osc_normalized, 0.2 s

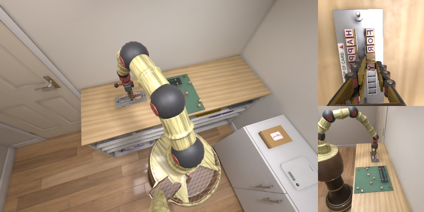R 654 -44 63, -9 4 -100, -92 37 10, 21. Base. Camera 33 150 1015, 38 -30 -88, -62 -79 0

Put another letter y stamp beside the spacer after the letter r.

[0.003, -0.002, -0.033, 0.000, 0.000, 0.000, 0.75, 0.000, 0.000, 0.000]
